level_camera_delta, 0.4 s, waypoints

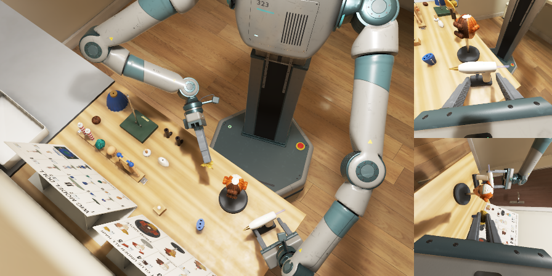R -40 1253 585, 25 44 -86, -10 -87 -48, 14. L 169 1337 361, -18 71 68, 88 -19 43, 76. Base. Camera 1423, -3 88 47, 100 3 0

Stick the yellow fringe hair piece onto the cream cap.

R500500500500500500490 L491533533500500501500 B500500500
